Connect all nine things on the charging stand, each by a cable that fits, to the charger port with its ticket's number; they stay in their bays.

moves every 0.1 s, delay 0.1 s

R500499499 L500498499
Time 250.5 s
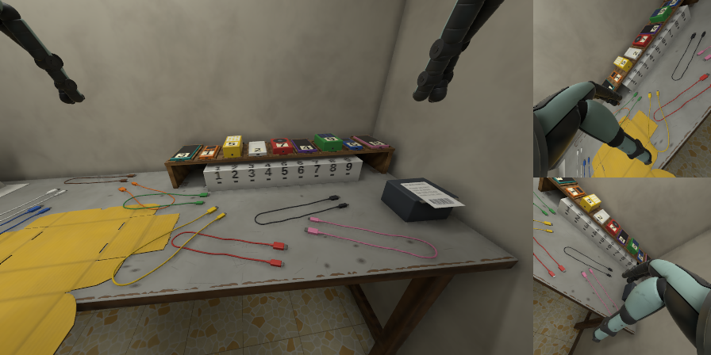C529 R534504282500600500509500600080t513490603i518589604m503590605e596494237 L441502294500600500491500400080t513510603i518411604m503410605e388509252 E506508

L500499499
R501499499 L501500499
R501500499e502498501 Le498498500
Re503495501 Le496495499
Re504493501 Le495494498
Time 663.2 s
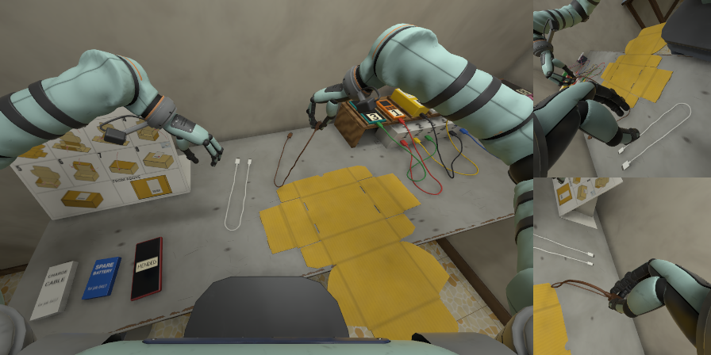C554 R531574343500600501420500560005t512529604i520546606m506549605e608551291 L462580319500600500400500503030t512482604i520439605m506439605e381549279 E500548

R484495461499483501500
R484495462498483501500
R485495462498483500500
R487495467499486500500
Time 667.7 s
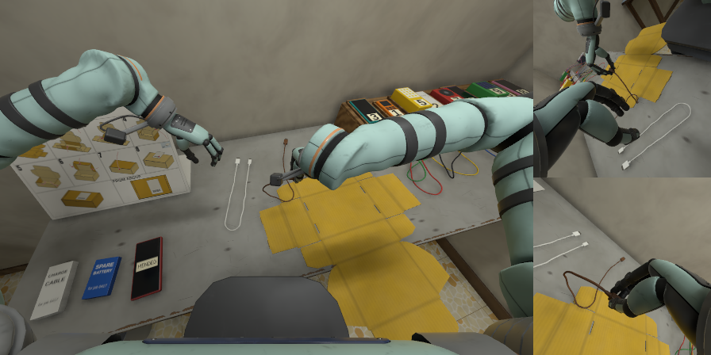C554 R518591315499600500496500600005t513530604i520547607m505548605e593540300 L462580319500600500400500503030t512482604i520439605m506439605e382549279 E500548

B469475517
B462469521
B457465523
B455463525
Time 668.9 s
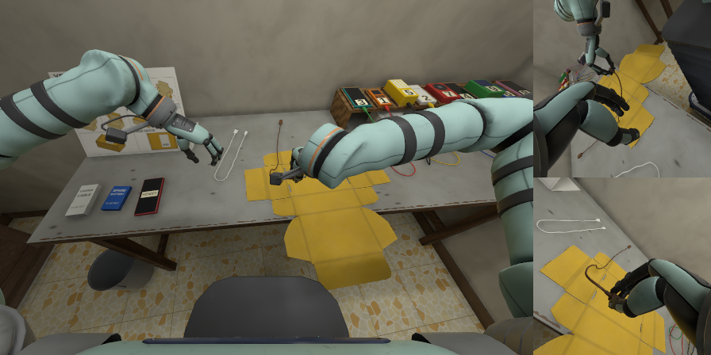C554 R517590316499600500496500600005t513530604i521547607m505549605e592540303 L461580320500600500400500503030t512482604i520439605m506439605e380549282 E500548

Ri497490496 B499477504
B499468505
B499460507
B498453508
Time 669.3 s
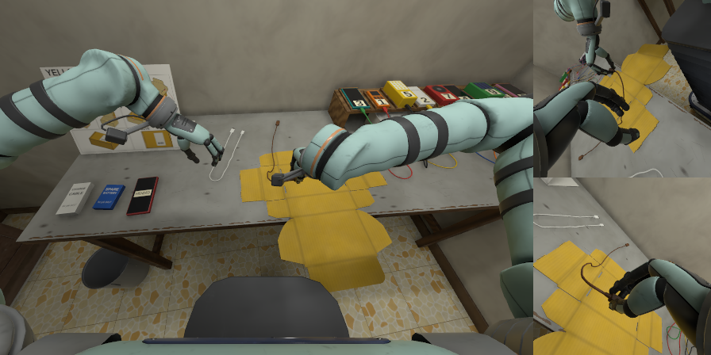C554 R519590315500600500496500600005t511529605i522545606m505549605e596540300 L463580319501600500400501503030t512482604i520439605m506439605e384549279 E500548

B498447509
B499442510
B499438510
R502499499500500500500 B498435511
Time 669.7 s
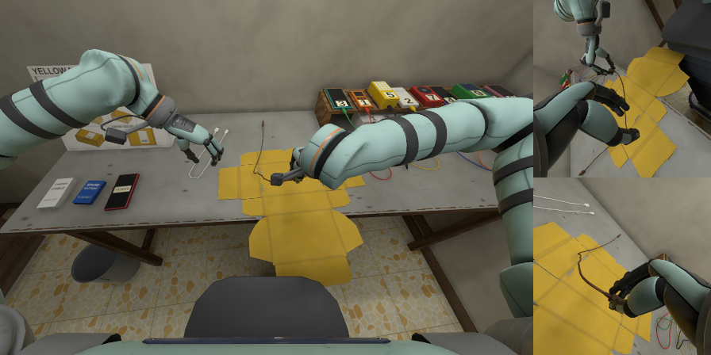C554 R518591315500600500496500600005t511529605i522545606m505549605e594540301 L462580320500600500400500503030t512482604i520439605m506439605e382549280 E500548

Rt504520492 L503498498 B498433511
B498432511
B498433511
B498435511
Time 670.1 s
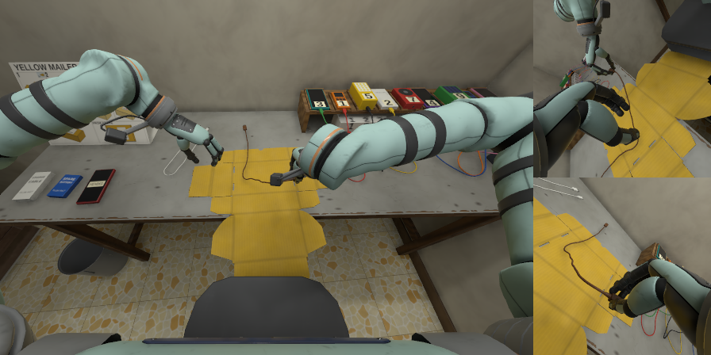C554 R518591315500600500496500600005t512529604i522545606m505549605e593540301 L462580319500600500400500503030t512482604i520439605m506439605e381549280 E500548

B498438511
B498441510
B498447509
B498453508
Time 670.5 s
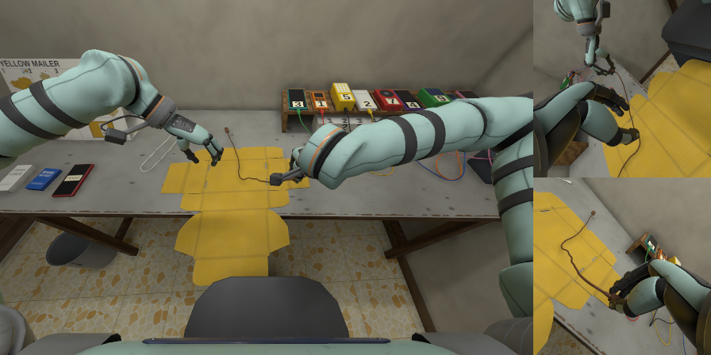C554 R517591315499600500496500600005t512529604i522546606m505549605e592540301 L462580319500600500400500503030t512482604i520439605m506439605e381549280 E500548

B498460507
B499467506
B499475504
B499484502
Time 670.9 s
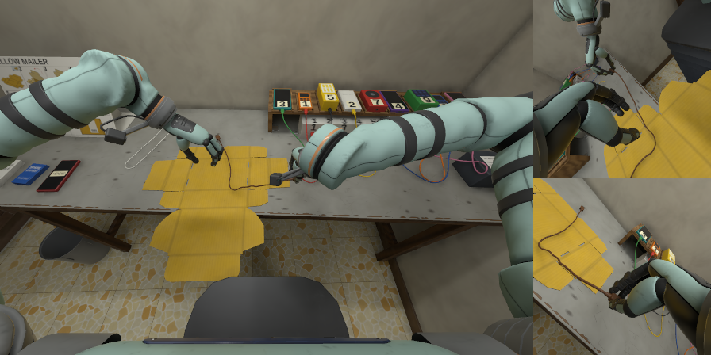C554 R517591315499600500496500600005t512529604i522546606m505549605e592540301 L461580319500600500400500503030t512482604i520439605m506439605e380549280 E500548

Rt505520493i496490496 B500493501
B505495502
B513490503
B523482505
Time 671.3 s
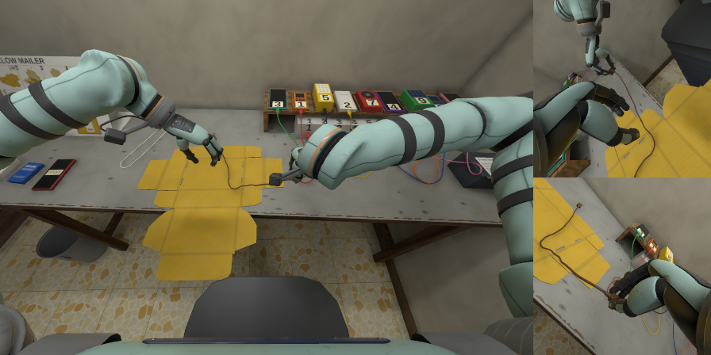C554 R517590316500600500496500600006t513529605i522546606m505549605e593540302 L461580320500600500400500503030t512482604i520439605m506439605e381549281 E500548

Ri496488495 B533474508
B540467510
B544464510
B546463510
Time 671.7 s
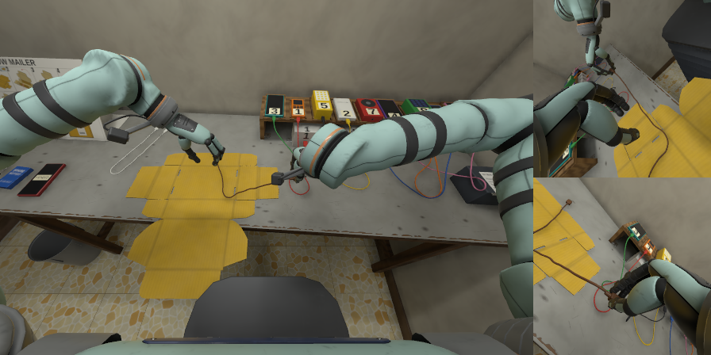C554 R518591316500600500496500600006t513529605i521546606m505549605e595540301 L463580320500600500400500503030t512482604i520439605m506439605e383549281 E500548

B544464511
B539468510
B533474507
B524480505
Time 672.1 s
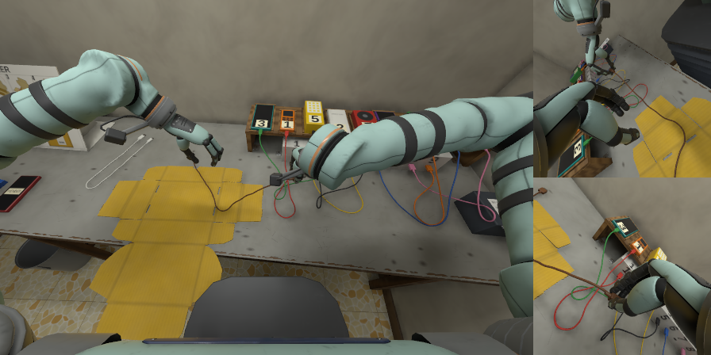C554 R517591315499600500496500600006t513529605i521546606m505549605e593539301 L462580319500600500400500503030t512482604i520439605m506439605e382549280 E500548

B513489503
hold
hold
hold
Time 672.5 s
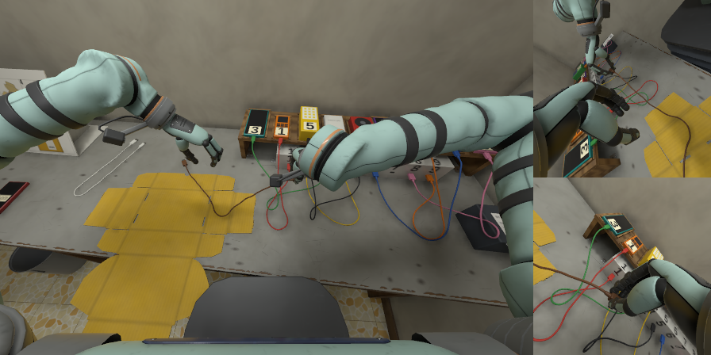C554 R517591314499600500496500600006t513529605i521546606m505549605e591539299 L461580318500600500400500503030t512482604i520439605m506439605e380548277 E500548

hold
hold
hold
hold
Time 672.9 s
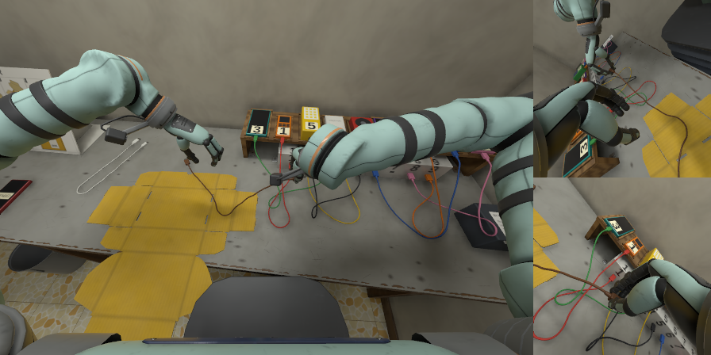C554 R518591315500600500496500600006t513529605i521546606m505549605e593540301 L462580320500600500400500503030t512482604i520439605m506439605e382549280 E500548

hold
hold
hold
hold
